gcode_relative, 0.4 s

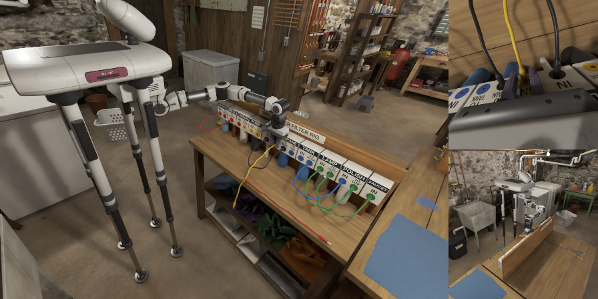R 617 -520 1002, 9 0 -100, 2 100 0, 24. Base. Camera -216 -997 1625, 56 58 -59, 74 -67 4

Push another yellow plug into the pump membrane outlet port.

G91 G1 X-39.9 Y0.5 Z31.7 A-0.2 B3.0 C8.5 S48.2
